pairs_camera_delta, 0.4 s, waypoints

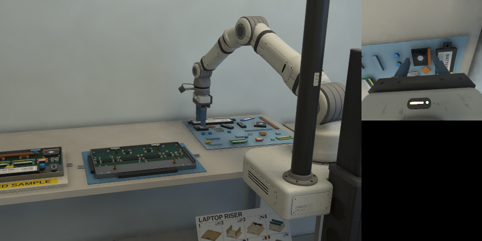R 87 2 1909, -2 95 30, -24 -29 92, 62. Base. Camera 1430, 1 -95 -30

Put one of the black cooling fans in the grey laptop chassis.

position x=+1 y=+25 z=+8 | base forward=+0 left=+0 turn_left=+0.0
